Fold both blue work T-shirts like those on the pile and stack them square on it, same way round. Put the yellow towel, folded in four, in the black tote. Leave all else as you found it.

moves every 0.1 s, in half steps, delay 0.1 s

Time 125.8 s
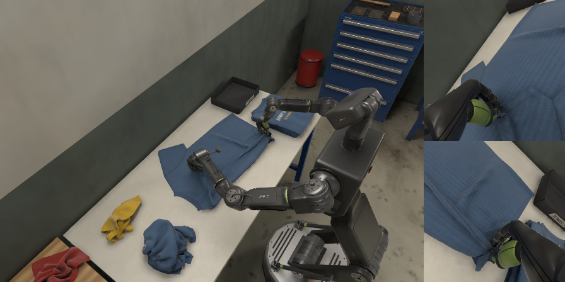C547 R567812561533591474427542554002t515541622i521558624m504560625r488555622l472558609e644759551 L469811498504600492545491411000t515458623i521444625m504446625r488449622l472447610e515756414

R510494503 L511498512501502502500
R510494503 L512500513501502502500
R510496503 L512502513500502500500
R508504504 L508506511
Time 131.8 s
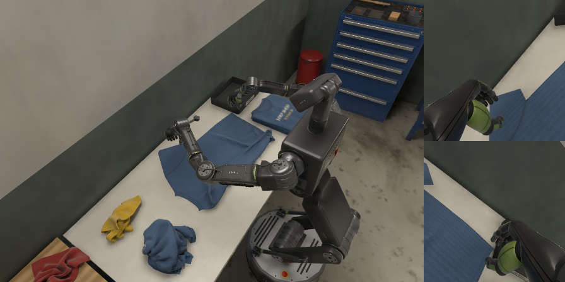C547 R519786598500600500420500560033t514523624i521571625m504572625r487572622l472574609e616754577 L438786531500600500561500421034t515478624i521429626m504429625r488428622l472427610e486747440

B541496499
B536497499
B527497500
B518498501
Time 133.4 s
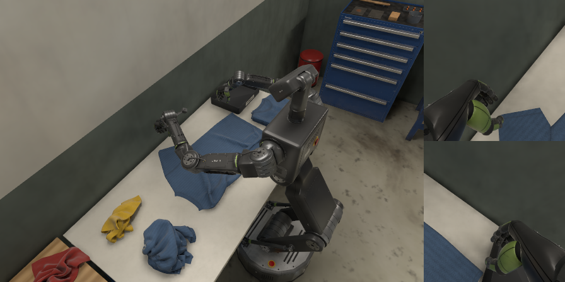C547 R505786612500600500420500560033t514523624i521571625m504572625r487572622l472574609e599754593 L423786544499600500561500421034t515478624i521429626m504429625r488428622l472427610e468747456

R513542483500504500500 L493542483500516500500
R513540483500504500500 L494538485502516499500
R513540480500504500500 L494538485502516499500
R514540482501504502500 L493540483500516500500
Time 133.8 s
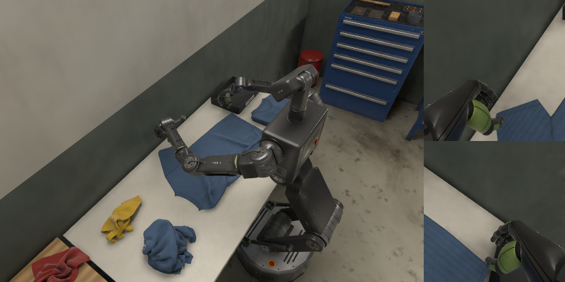C547 R507795608500600500422500563033t514523624i521571625m504572625r487572622l472574609e602758591 L421795542500600500551500414034t515478624i521429626m504429625r488428622l472426610e469750454

R513538483501506502500 L494538485500514500500
R513538483500506500500 L495540484500514500500
R513538483500504500500 L495538484501516502500
R511536484500504500500 L495536486503514500500
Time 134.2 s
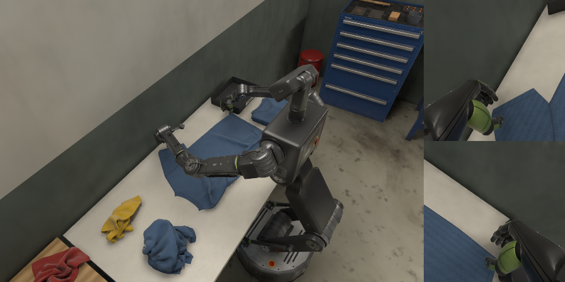C547 R510804605500600500425500566033t514523624i521571625m504572625r487572622l472574609e605762589 L420804538500600499541500409034t515478624i521429626m504429625r488428622l472426610e470753453

R507522490 L498522491502508499500
L501506494
hold
hold
R500504497 L502504499
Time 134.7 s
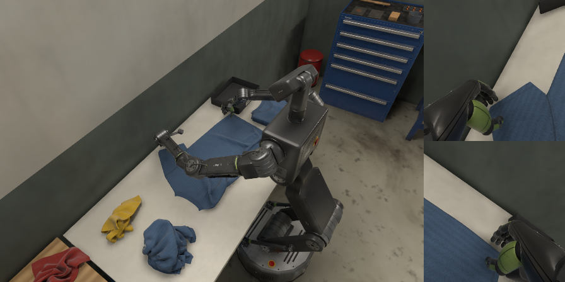C547 R511808604500600500426500567033t514523624i521571625m504572625r487572622l472574609e606764588 L419808537500600500536500407034t515478624i521429626m504429625r488428622l472426610e471755454

R500512497 L502512499498500501500
R502516496500502500500 L503516500
R503514498 L501514502
R502514499 L503514500
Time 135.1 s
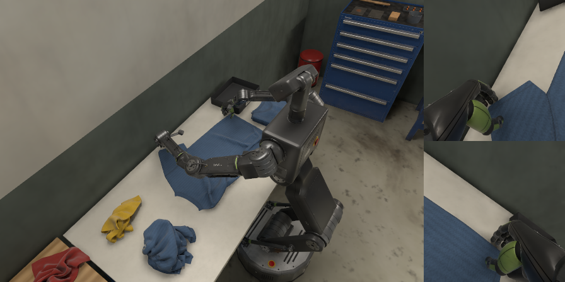C547 R511811603500600500426500567033t514523624i521571625m504572625r487572622l472574609e606765587 L419811537500600500536500407034t515478624i521429626m504429625r488428622l472426610e472755455

R500514497 L503514500
R502516496500502500500 L503516500
R502514496 L503514500
R502508499 L502508499
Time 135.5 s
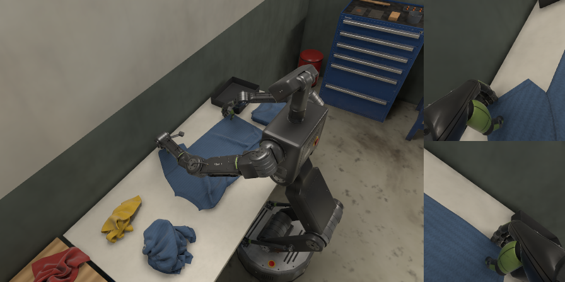C547 R511814603500600500427500568033t514523624i521571625m504572625r487572622l472574609e606766586 L419815538500600500536500407034t515478624i521429626m504429625r488428622l472426610e473756457

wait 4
Rm500500501
R500498497
R500500497 L503500498
R500502497 L503502498
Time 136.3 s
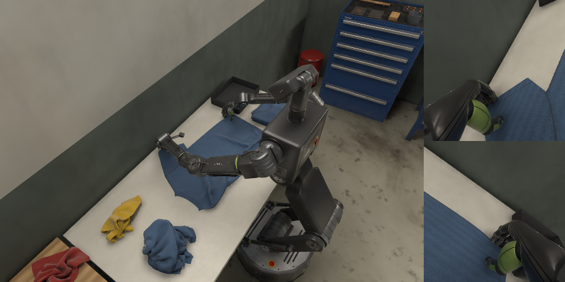C547 R511816603500600500427500568033t514523624i521571625m504572626r487572622l472574609e606767586 L419816538500600500536500407034t515478624i521429626m504429625r488428622l472426610e473757457

L503504498
R502502499 L500504497
R502502499 L500504497
L502502499
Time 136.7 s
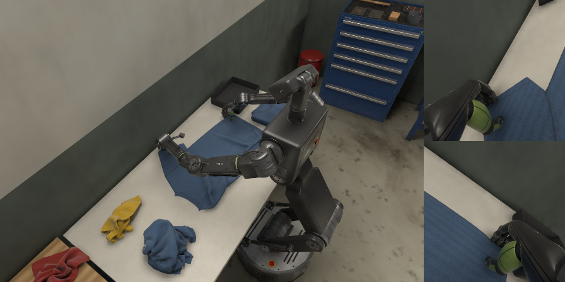C547 R511816603500600500427500568033t514523624i521571625m504571626r487572622l472574609e606767586 L419817538500600500536500407034t515478624i521429626m504429625r488428622l472426610e474757458

R502500499 L503504498i500499500
R500502497m500500499 L502504496
R500502497 L502504496
Lm500499500
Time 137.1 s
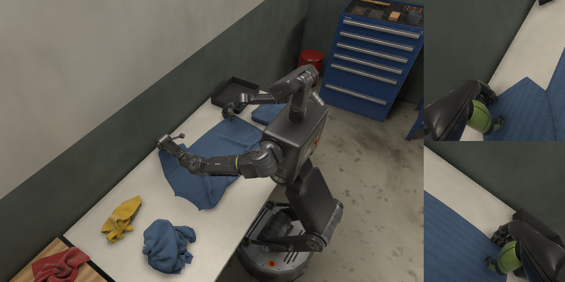C547 R511817603500600500427500568033t514523624i521571625m504571626r487572622l472574609e606767586 L419818538500600500536500407034t515478624i521429625m504429625r488428622l472426610e474757458

R502500499
R502502499 Lt501500501m500499501
L502504496i501498500m500499501
hold
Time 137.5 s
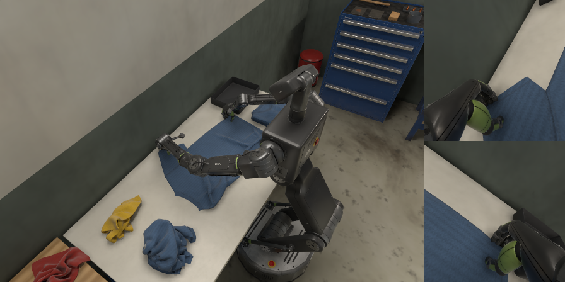C547 R511818603500600500427500568033t515523624i521571625m504571625r487572622l472574609e606767586 L419818538500600500536500407034t515478625i521429625m504429625r488428622l472426610e474757458

Rt501499500 Li501497500
Lm500498501
Rt500502500i500499500r500494500l500495500 Lt500496499i499500500m500501500r500505500l500505500
R502502496t500507499i500497499m500499500 L504506495t501492499i499503500m500502500
Rt501510498i500495499m500498500 L504506492t501488497i499505499m500503499
R504502495 Lr500502500
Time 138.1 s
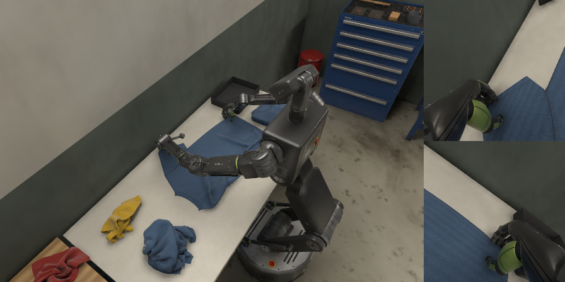C547 R512818603500600500427500568030t515525624i521570625m504571625r487567622l472570609e606767586 L419818538500600500536500407029t515474624i521429625m504430625r488433622l472431610e474757458

Rt501507499i500497500r500499500l500499500 L503504490t500493498i500504499r500502500l501502500
R505502496i500498500m500498500r500499500l500498500 L503504490m500501500
R506502495t500503500i500498500r500498500 L503504490
R505502494t500503500i500497500m500497500r500498500l500497500 L504504492m500501500r500501500
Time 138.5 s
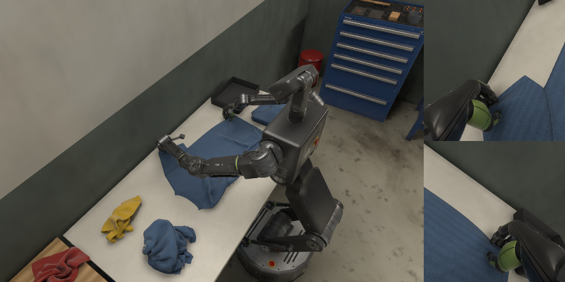C547 R512818603500600500427500568019t516533623i521566624m504569624r487566622l472568609e607768586 L419818538500600500536500407018t516465622i521433624m504432624r488435622l473433610e474758457

R505504494t500503500r500497500 L504506492t500499500i500502500l500501500
Ri500497500m500498500l500497500 L504506492m500501500r500501500
R505504494t500503499m500498500r500497500 L504506489t500499500
Ri500497499m500497500l501498500 L504506489t500499500r500501500
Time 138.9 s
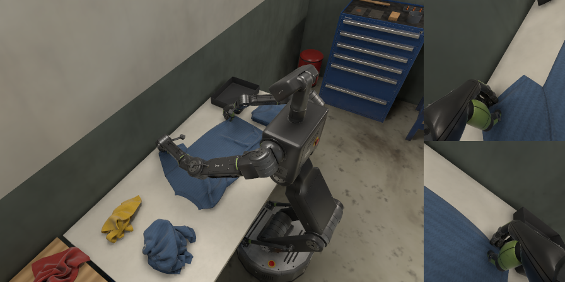C547 R513818602500600500427500568013t516536623i521563625m504566624r487563622l472565609e608768585 L420818537499600500536501407015t516464622i521435624m504433624r488436622l473434610e474758456

R505504494r500498500l501498500 L503506490m500501500l500501500
Rt500501500i500498500 L503506490
R505502494r500499500 L504508489t500499500i500501500r500501500
R505504494
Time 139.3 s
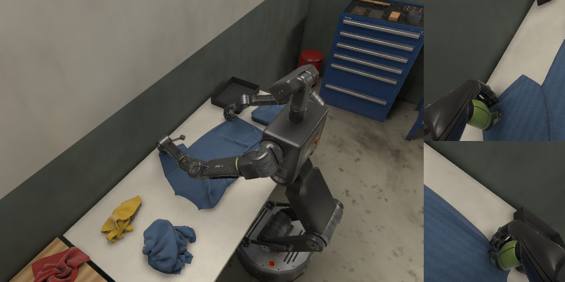C547 R513818601500600500427499568009t516538622i521561624m504563624r487561622l473563609e608768585 L420818536499600501536501407014t516463622i521435624m504434624r488436622l473435610e473759454

Rt500501500i500498500m500499500r500498500l500499500 L504506492
Li500502500m500501500l500501500
Rt500501500l500499500
Rt500502500i500498500m500499501l500499500 Lm500501501
Rr500499500 L502508493t500499500m500501501r500501500
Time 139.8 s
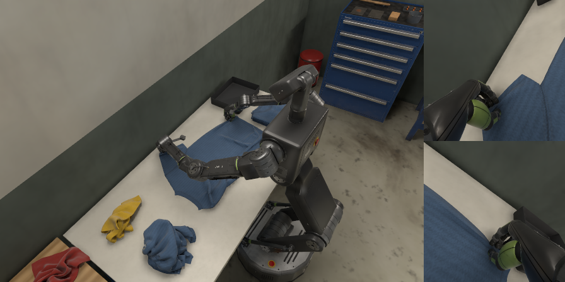C547 R513818601499600500427499568006t516539622i521560624m504562624r487559622l473561609e609768585 L420818536499600501536501407012t516462622i521436624m504435624r488437622l473436610e473759453

Rl500499500
Rt500502500i500498500m500498500r500498500l500498500 L502506493i500501500l500501500
Rt500502500 Lm500501500r500501500
Rt500503499i500497499m500498500r500498500 Li500501500
Rm500498500r500498500l500499500 Lt500499500
Rt500503499i500497499l500499500
Ll500501500
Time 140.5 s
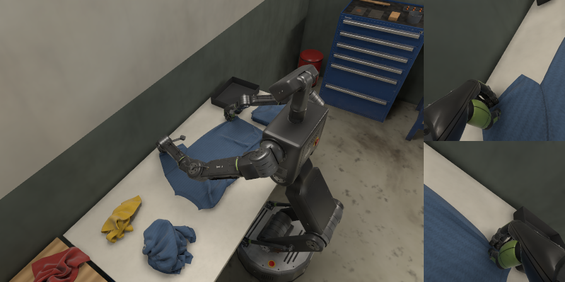C547 R513818601499600500427499568003t516541622i521558624m504560624r487557622l473559609e609768585 L420818535500600500536501407009t516461622i521437624m504437624r488439622l472437610e473759453

Li500501500r500501500
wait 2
Lm500501501
hold
R504504495t500506498i499496499m500498500 Lt500496499i500503500m500502500
R504502495t500507498i499495499 Lt500495499l500501500
R503502498l500499500 Li500504500r500501500
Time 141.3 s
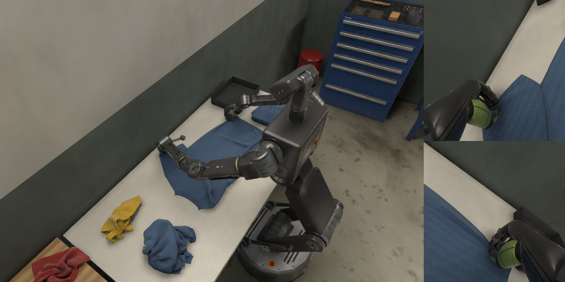C547 R514818601500600500427499568002t516541622i521558624m504559625r487556622l473558609e609768585 L420818535499600500536501407006t516459621i521439624m504438624r488440622l472437609e473759453

Rt501507498i500494498m500498499r500499500 L504504495t500496499m500501500
Rm500497499r500498500l500498500 Li500503500m500502500r500502500l500502500
L501504494t500496499i500503499
R502500496 Lm500502500r500502500
L502502496i500504499m500502500l500501500
hold
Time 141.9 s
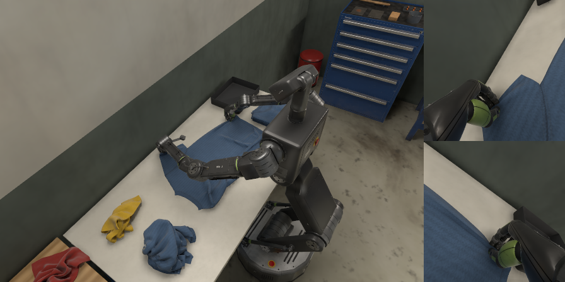C547 R514818601500600500427500568001t516542622i521558625m504559625r487555622l473556609e609768585 L420818535500600500536500407001t516457621i521441624m504440624r488442622l472440609e473759453

R500502497 Lt500496499r500501500l500501500
Rt501508497 Lt500495498i500504499
Lm500502500r500501500l500501500
Lr500501500
L502504496
Li500505499l500501500
hold
R502498496501500502500t500506498 L505498494t500496499i500504499
R504494495502500503500 L510488490500498500500r500501500
R505488496505500504500t500505499i500495499 L512478486504494502500t500496499
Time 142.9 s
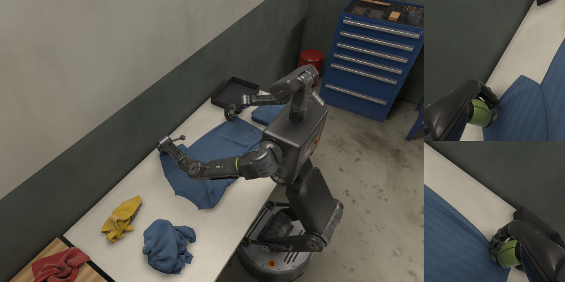C547 R514818601499600500427499568001t516542622i521558625m504558625r487554622l473556609e609768585 L420818535500600500536500407000t516457622i521442624m504442624r488444622l472442609e473759453

R505484496506500505500 L515472487506494501500t500497499
R504484495505500506500 L513470488506494501500l500501500
R505484496505500506500r500499500l500499500 L512470489504494502500
R505486496506500505500r500498500 L515472487504492502500
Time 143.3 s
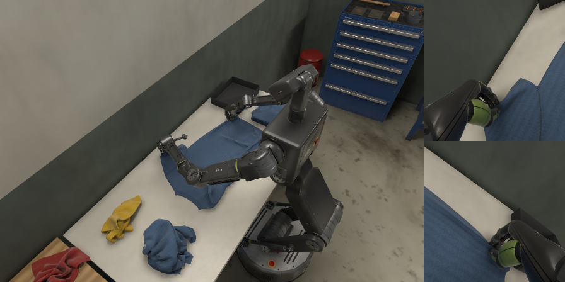C547 R514816600496600504427494568001t516542623i521558625m504558625r487554622l473556609e612768585 L423813533499600503540503408000t516457622i521442624m504442624r488445622l472443609e472761445

R506488495505500504500 L521472485504490502500i500503499
R508488491504500505500 L523472481504490502500
R510488493504500505500 L525472479504490502500
R508490491504500505500 L525472479504490502500
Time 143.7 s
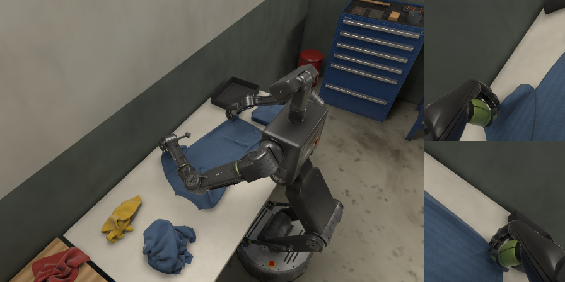C547 R515813600492599508427489568001t516542623i521558625m504558625r487553622l472555609e614767585 L427807530496600506546507411000t516457622i521442624m504442624r488445622l472443609e472762437

R508490491504500505500 L525474479502490503500
R508490494505500504500 L523472481502490503500
R508490494505500504500 L524472482504490502500
R508490491504498505500 L524472482504490502500
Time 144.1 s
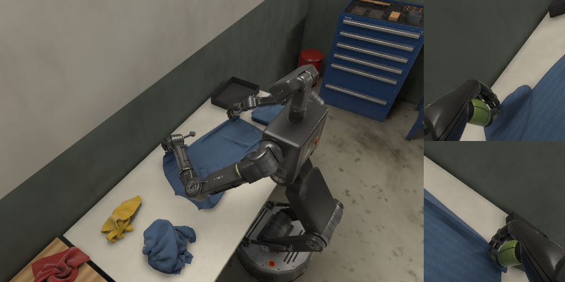C547 R517811598489599511428485567001t516542623i521558625m504558625r487553622l472555609e617767585 L432802526493599508553510416000t516457622i521442624m504442624r488445622l472443609e472762429

R508490491504498505500 L525472479504488502500
R510490493504500505500 L525472479502488503500
R510490493504500505500 L523474481502490503500
R508490494 L524472482504490502500
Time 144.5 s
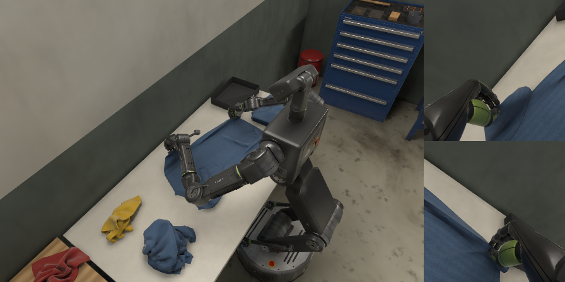C547 R518810597485598513428480566001t516542623i521558625m504558625r487553622l472555609e620767585 L437796522491599510559514421000t516457622i521442624m504442624r488445622l472443609e473763424

R507488492505500504500 L526474481504490502500
R508488491505500504500 L525472479502490503500
R508490491504500505500 L525472479502490503500
R510490493504500505500 L524472482504490502500e499494486
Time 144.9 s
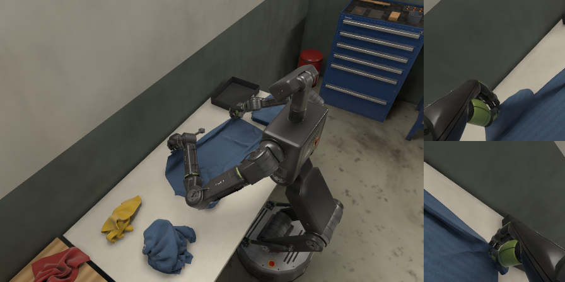C547 R520807596483597516428476565001t516542623i521558625m504558625r487553622l472555609e622766584 L442790518488599512565517426000t516457622i521442624m504442624r488445622l472443609e474763420

R510490493504500505500 L524474482504490502500
R508490494504500505500 L524472482504488502500
R507490492505500504500 L525472479502488503500
R508490491505500504500 L525472479502490503500
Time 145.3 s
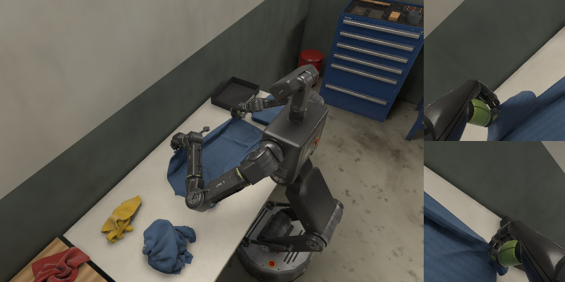C547 R521806595479596519429472565001t516542623i521558625m504558625r487553622l472555609e625766584 L447785515485598514571521432000t515457622i521442624m504442624r488445622l472443609e474763417

R510490493504498505500 L525474479504490502500
R508490491504498505500 L524472482504490502500
R508490491504500505500 L524472482502490503500
R508492494 L519478486502492503500
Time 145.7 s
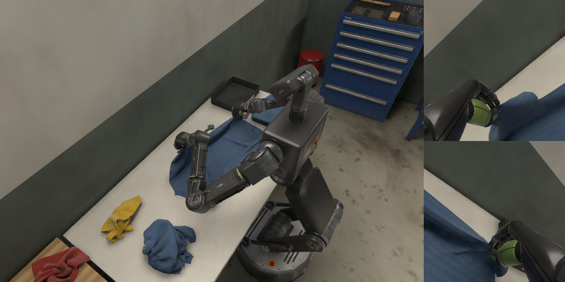C547 R523804593476595522429468563001t516542623i521558625m504558625r487553622l472555609e627765584 L451779511482597515575524438000t515457622i521442624m504442624r488445622l472443609e474763415

R503494498 L511490492
hold
hold
hold
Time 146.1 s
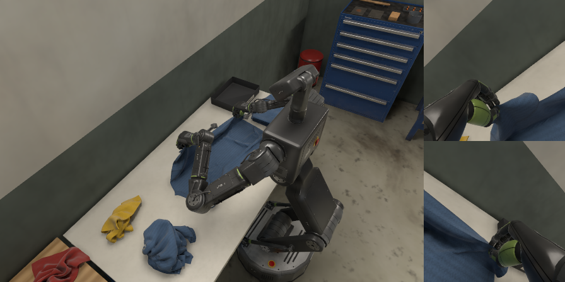C547 R524803593475594522430466563001t516542623i521558625m504558625r487553622l472555609e628765583 L454777509480597516577526442000t515457622i521442624m504442624r488445622l472443609e474763415

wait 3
L501498502
hold
R502498499 L502498499
hold
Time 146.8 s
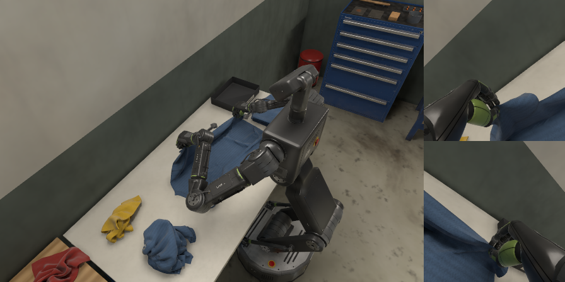C547 R523803593475594522430467563001t516542623i521558625m504558625r487553622l472555609e628765583 L454777509480597515577526441000t515457622i521442624m504442624r488445622l472443609e474763415

hold
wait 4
R506500495505500504500 L513506488501494502500
R510502493508500507500 L525516479504490505500
R510502490508500507500 L531520475503488508500
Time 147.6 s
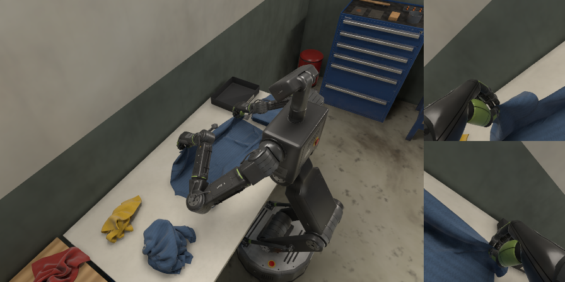C547 R524803593474593524430464562001t516542623i521558625m504558625r487553622l472555609e629765583 L455778508478596515578526444000t515457622i521442624m504442624r488445622l472443609e475763415

R510502490506498508500 L529520476503488508500
R510504490506498508500 L528522477505490506500
R511504492508500507500 L529522479505490506500
R510502490508500507500 L529522476503488508500e514516489
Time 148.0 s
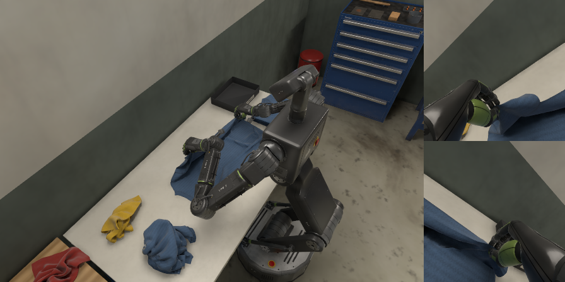C547 R526804591468591528432457560001t516542623i521558625m504558625r487553622l472555609e632766581 L461783503472595517581533451000t515457622i521442624m504442624r488445622l472443609e479768411

R510502490506500508500 L529522476503488508500t501498500
R510502493506500508500e512498496 L528520477503490508500
R510504493508498507500 L531520477503490508500
R508504491508498507500 L529520479505490506500m500502500r500501500
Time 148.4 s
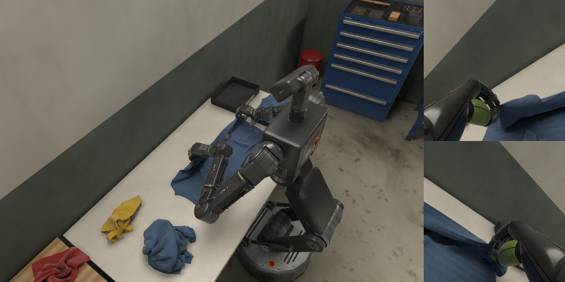C547 R528805590463587533435451557001t516542623i521558625m504558625r487553622l472555609e635767580 L467787498465592517583539459000t515457622i521442624m504442624r488445622l472443609e482771409

R512504489505500506500 L528522477504488505500t501497499
R510504490505500506500 L526524478502490506500
R510508490506500505500 L525528479501490504500i499504500r500501500l501501500
R508510491505500506500 L523528481501490504500i499504499
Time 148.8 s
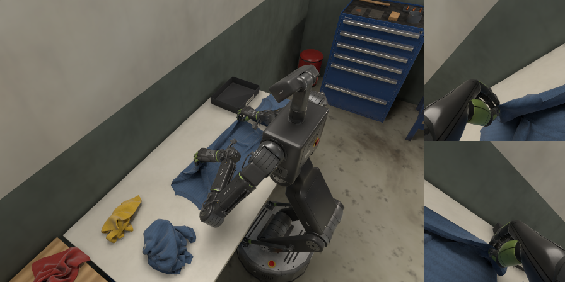C547 R530806588459584536437445555001t516542623i521558625m504558625r487553622l472555609e638767578 L473792494460590516584543467000t515457622i521442624m504443625r488446622l472443609e488776407

R508510491505500506500 L524528482501490504500
R508510491506498505500 L526528481501490504500t501496499i500504499m500502500r500501500l500501500
R508510491506498505500 L523528481501492502500m500502499
R510510493505500506500 L523528481501492502500e518510494
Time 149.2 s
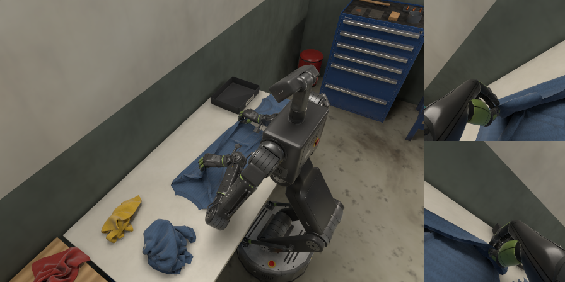C547 R531809586455580539439440552001t516542623i521558625m504558625r487553622l472555609e640769575 L478799490456589514585546473000t515457623i521443625m504443625r488447622l473445609e493780406

R508508491505500506500 L523528481501490504500t501495498m500502499r500501500l500501500
R508510491505500506500 L524530482501490504500e534522492
R508510491505500506500 L524528482501492504500e546526488
R508510491505498506500 L523528481501492504500e551526485
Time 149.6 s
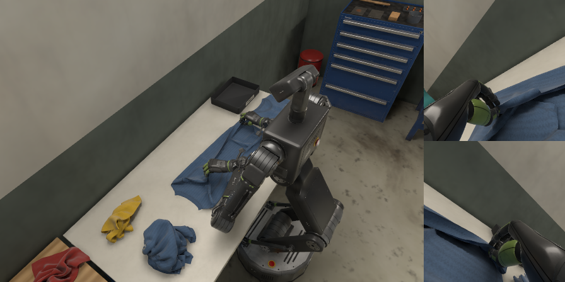C547 R533811585451577542442436550001t516542623i521558625m504558625r487553622l472555609e642770572 L483805486453588511585548479000t515457623i521443625m504444625r488448622l472446609e499784404

R508508491506498505500 L521526482502492503500e552522486
R506504495 L513516488501494502500e534514492
Le512504499
hold
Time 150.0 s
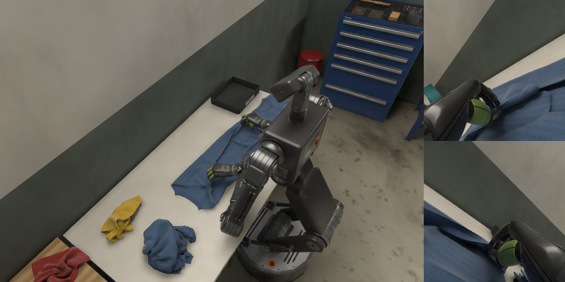C547 R535813584448574544443432547001t516542623i521558625m504558625r487553622l472555609e644771571 L487809483451587510585550484000t515457623i521443625m504444625r488448622l472446609e508788401

hold
R499500498
hold
L497500500
hold
